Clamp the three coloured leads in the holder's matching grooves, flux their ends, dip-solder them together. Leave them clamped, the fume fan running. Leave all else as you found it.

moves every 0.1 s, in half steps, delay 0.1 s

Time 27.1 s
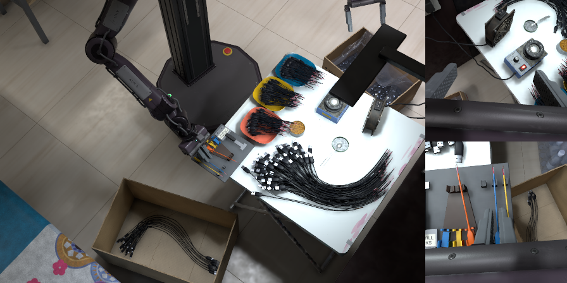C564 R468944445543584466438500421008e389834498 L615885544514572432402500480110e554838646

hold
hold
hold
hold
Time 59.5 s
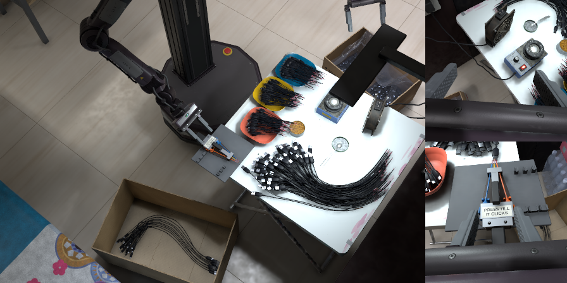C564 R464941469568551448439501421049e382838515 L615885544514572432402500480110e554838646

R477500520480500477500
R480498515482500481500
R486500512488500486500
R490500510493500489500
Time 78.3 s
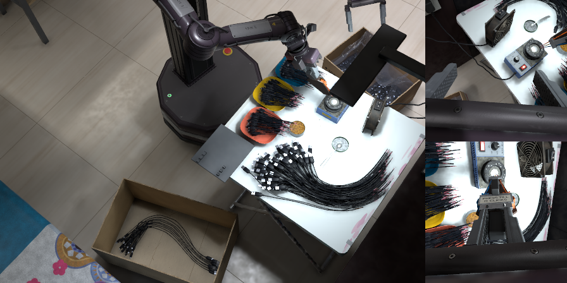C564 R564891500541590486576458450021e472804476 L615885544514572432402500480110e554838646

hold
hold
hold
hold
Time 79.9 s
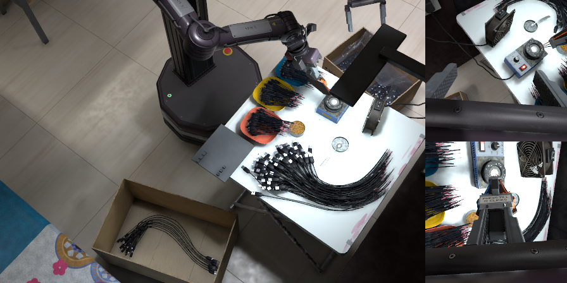C564 R564891500541590486576458450021e472804476 L615885544514572432402500480110e554838646

hold
hold
hold
hold
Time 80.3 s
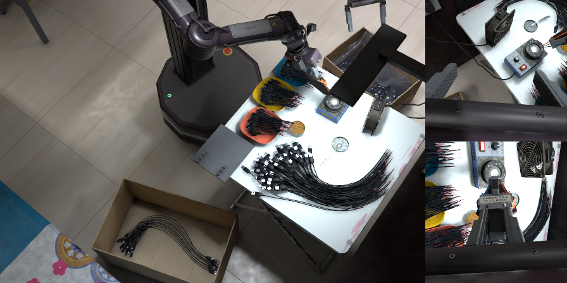C564 R564891500541590486576458450021e472804476 L615885544514572432402500480110e554838646

hold
hold
hold
hold
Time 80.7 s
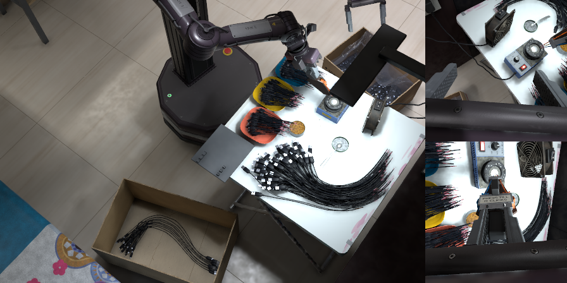C564 R564891500541590486576458450021e472804476 L615885544514572432402500480110e554838646

hold
hold
hold
hold
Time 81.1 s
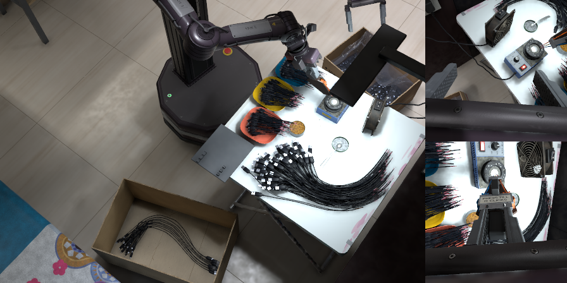C564 R564891500541590486576458450021e472804476 L615885544514572432402500480110e554838646

hold
hold
hold
hold
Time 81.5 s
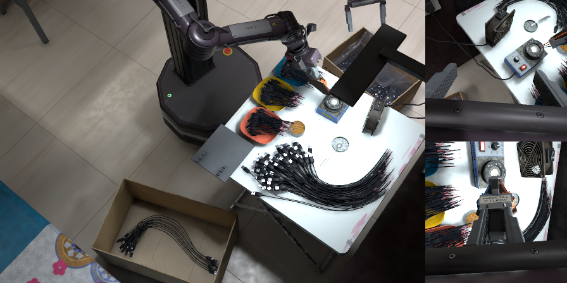C564 R564891500541590486576458450021e472804476 L615885544514572432402500480110e554838646

hold
hold
hold
hold
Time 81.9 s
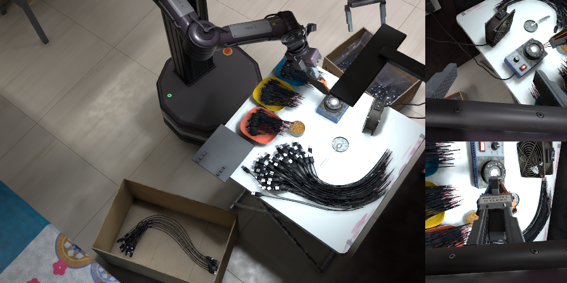C564 R564891500541590486576458450021e472804476 L615885544514572432402500480110e554838646

hold
hold
hold
hold
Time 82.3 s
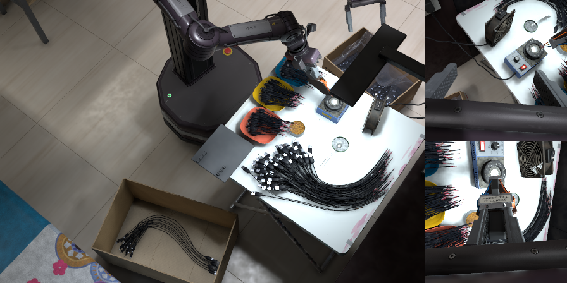C564 R564891500541590486576458450021e472804476 L615885544514572432402500480110e554838646

hold
hold
hold
hold
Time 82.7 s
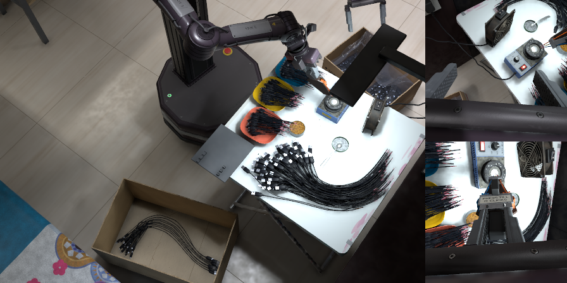C564 R564891500541590486576458450021e472804476 L615885544514572432402500480110e554838646

hold
R500510497
R503522492
R506526492
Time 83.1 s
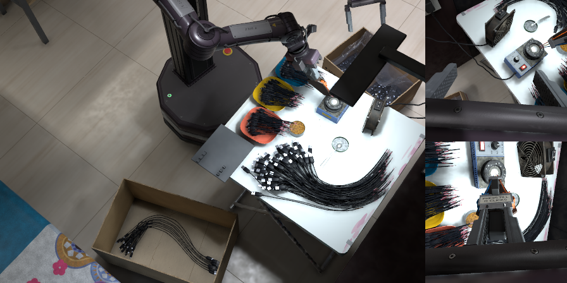C564 R564894499541590486576458450021e472805477 L615885544514572432402500480110e554838646

R506524492
R504520495
R502516497
R502512497
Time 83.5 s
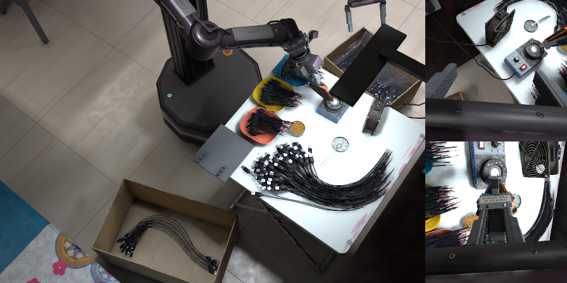C564 R566899498541590486576458450021e474807479 L615885544514572432402500480110e554838646

R501510496
R500506497
hold
hold
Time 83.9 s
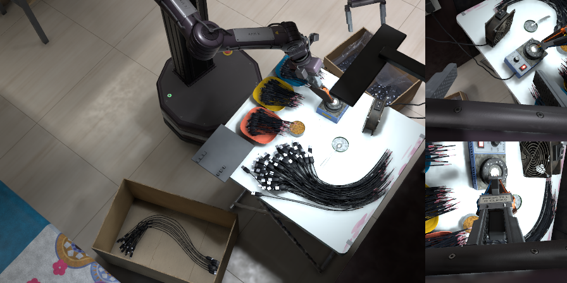C564 R567901497541590486576458450021e474808479 L615885544514572432402500480110e554838646

hold
hold
hold
hold
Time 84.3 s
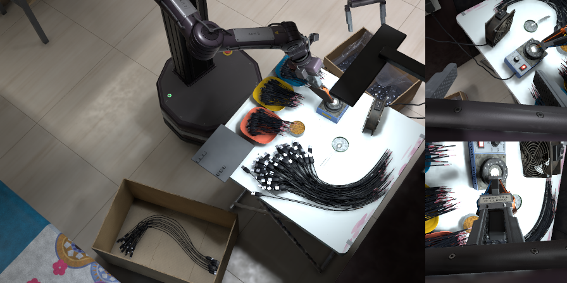C564 R567901497541590486576458450021e474808479 L615885544514572432402500480110e554838646

hold
hold
hold
hold
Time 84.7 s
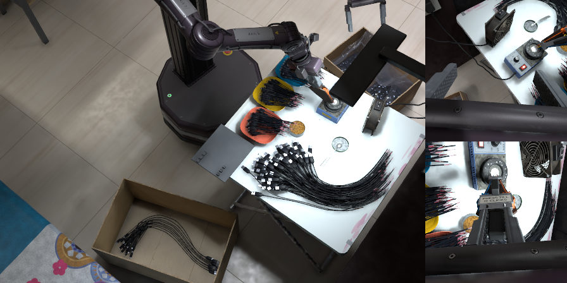C564 R567901497541590486576458450021e474808479 L615885544514572432402500480110e554838646

hold
hold
hold
hold
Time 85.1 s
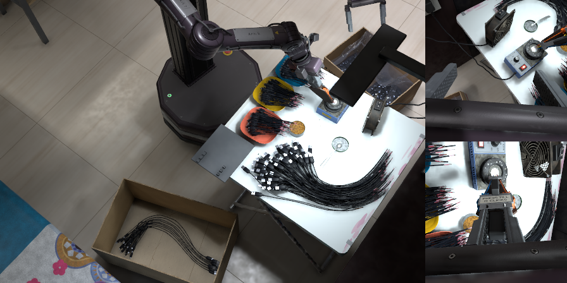C564 R567901497541590486576458450021e474808479 L615885544514572432402500480110e554838646

hold
hold
hold
hold
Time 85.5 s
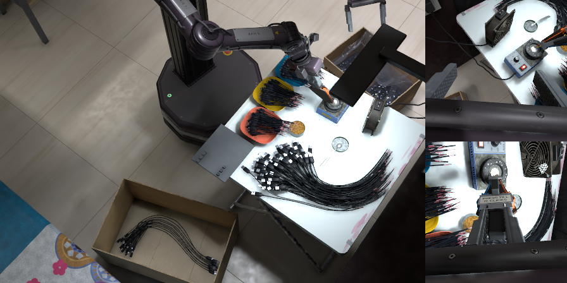C564 R567901497541590486576458450021e474808479 L615885544514572432402500480110e554838646

hold
hold
R497496500
R496490502
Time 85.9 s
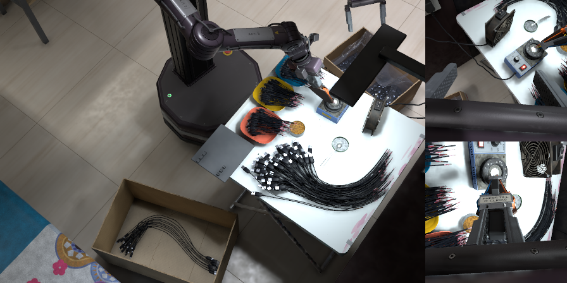C564 R567900497541590486576458450021e474808479 L615885544514572432402500480110e554838646

R493482505
R491480505
R491478505
R488472508
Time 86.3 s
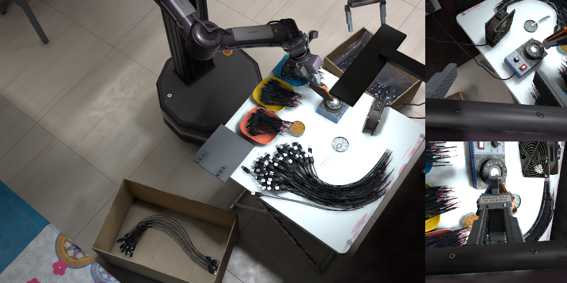C564 R566897498541590486576458450021e473806478 L615885544514572432402500480110e554838646

R488468508
R488470508
R489476507
R492486504
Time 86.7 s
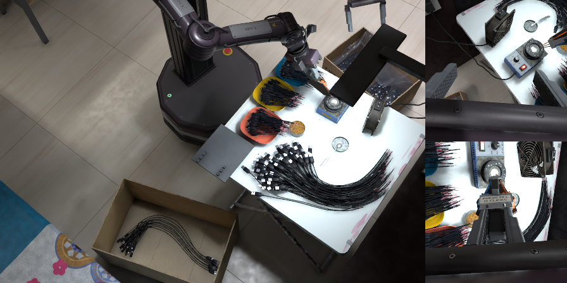C564 R563891500541590486576458450021e472803476 L615885544514572432402500480110e554838646

hold
hold
hold
hold
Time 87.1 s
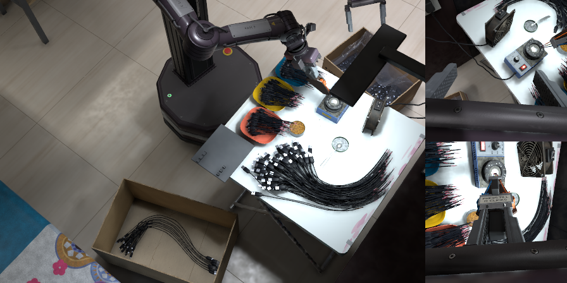C564 R563890500541590486576458450021e472803476 L615885544514572432402500480110e554838646

hold
hold
hold
hold
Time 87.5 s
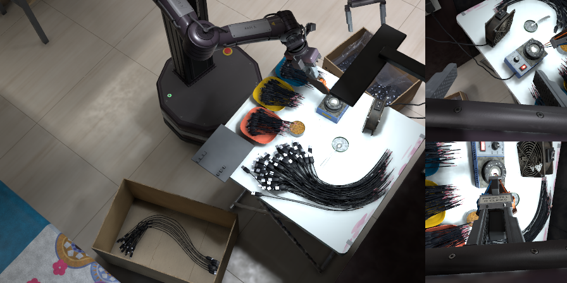C564 R563890500541590486576458450021e472803476 L615885544514572432402500480110e554838646

hold
hold
hold
hold
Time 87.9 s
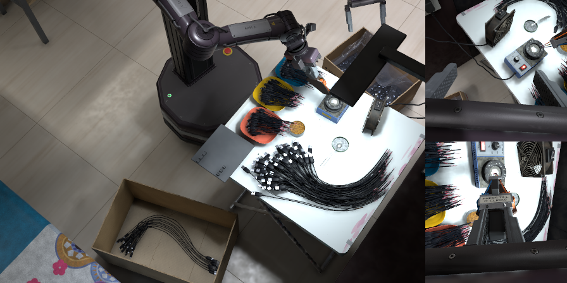C564 R563890500541590486576458450021e472803476 L615885544514572432402500480110e554838646

hold
hold
hold
hold
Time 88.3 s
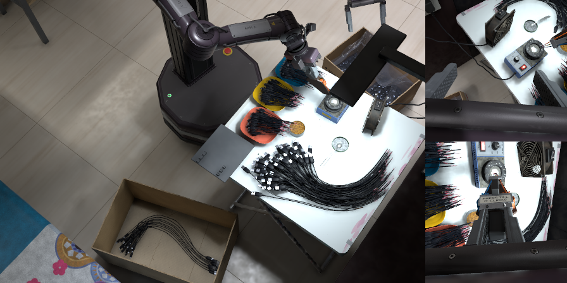C564 R563890500541590486576458450021e472803476 L615885544514572432402500480110e554838646

hold
hold
hold
hold
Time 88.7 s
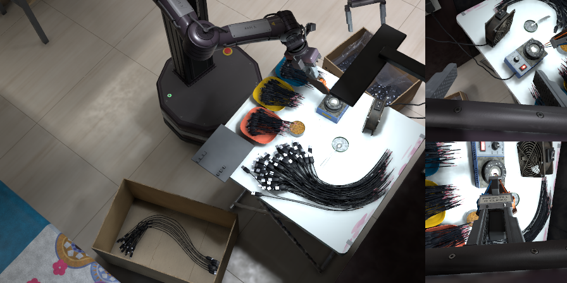C564 R563890500541590486576458450021e472803476 L615885544514572432402500480110e554838646

hold
hold
hold
hold
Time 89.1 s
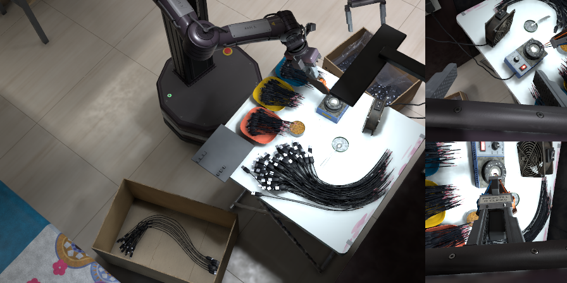C564 R563890500541590486576458450021e472803476 L615885544514572432402500480110e554838646

hold
hold
hold
hold
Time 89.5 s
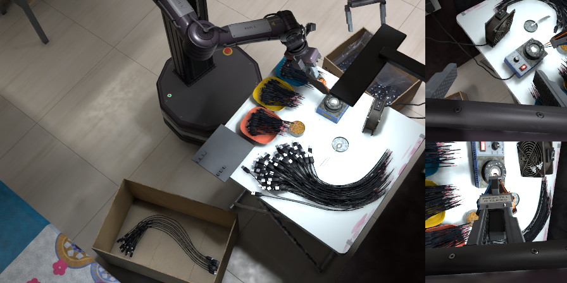C564 R563890500541590486576458450021e472803476 L615885544514572432402500480110e554838646

hold
hold
hold
hold
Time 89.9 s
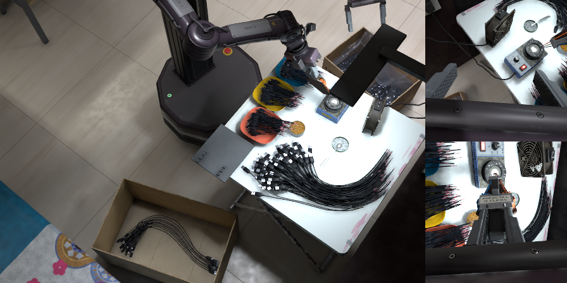C564 R563890500541590486576458450021e472803476 L615885544514572432402500480110e554838646

hold
hold
hold
hold
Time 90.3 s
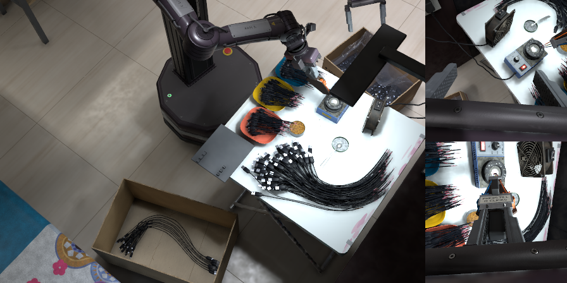C564 R563890500541590486576458450021e472803476 L615885544514572432402500480110e554838646

hold
hold
hold
hold
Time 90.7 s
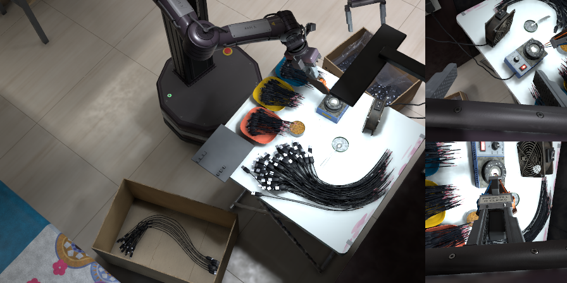C564 R563890500541590486576458450021e472803476 L615885544514572432402500480110e554838646

hold
hold
hold
hold
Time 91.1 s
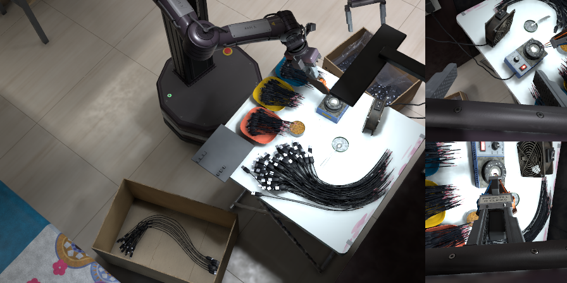C564 R563890500541590486576458450021e472803476 L615885544514572432402500480110e554838646

hold
hold
hold
hold
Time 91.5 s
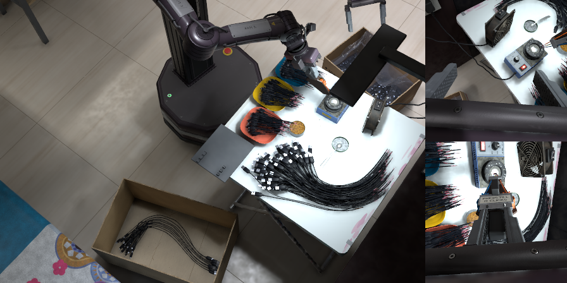C564 R563890500541590486576458450021e472803476 L615885544514572432402500480110e554838646

hold
hold
hold
hold
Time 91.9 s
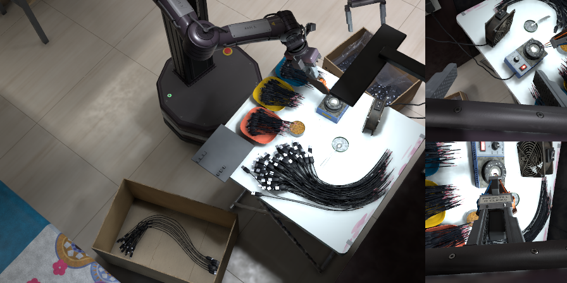C564 R563890500541590486576458450021e472803476 L615885544514572432402500480110e554838646

hold
hold
hold
hold
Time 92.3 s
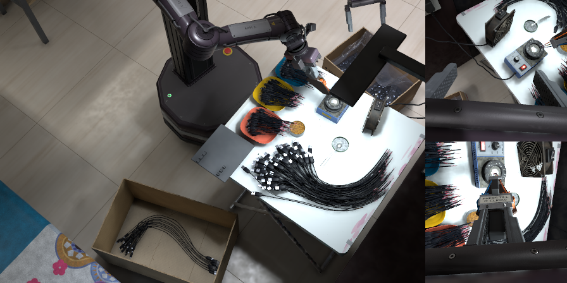C564 R563890500541590486576458450021e472803476 L615885544514572432402500480110e554838646

hold
hold
hold
hold
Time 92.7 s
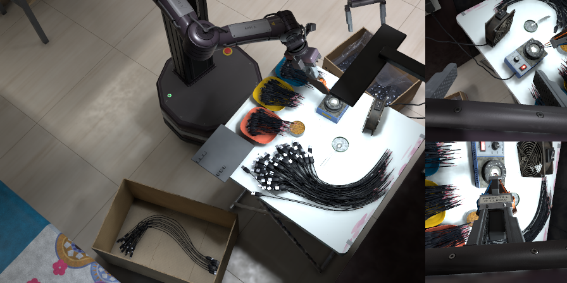C564 R563890500541590486576458450021e472803476 L615885544514572432402500480110e554838646

hold
hold
hold
hold
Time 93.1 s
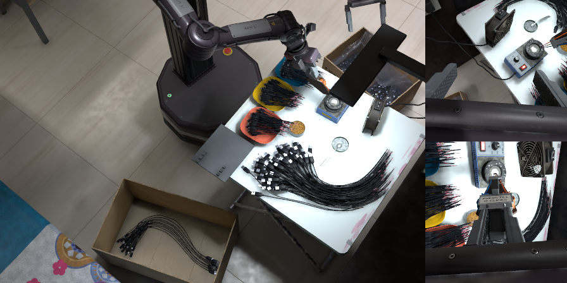C564 R563890500541590486576458450021e472803476 L615885544514572432402500480110e554838646

hold
R496498499
R481500495501504496500
R463504486505510491500
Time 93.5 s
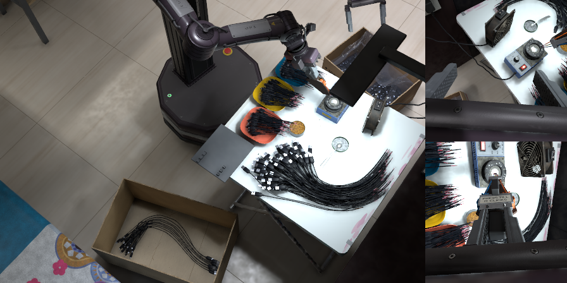C564 R562891500542590485575457449021e470803475 L615885544514572432402500480110e554838646

R441510478508514486500
R426516472511518483500
R417520470513522480500
R414520470513524477500
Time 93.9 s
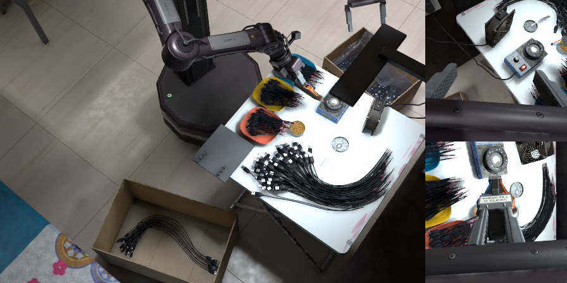C564 R547894493550585486561453436021e450806467 L615885544514572432402500480110e554838646

R414522473513524477500
R416522474513524480500
R419522474513524480500
R420522475513524477500
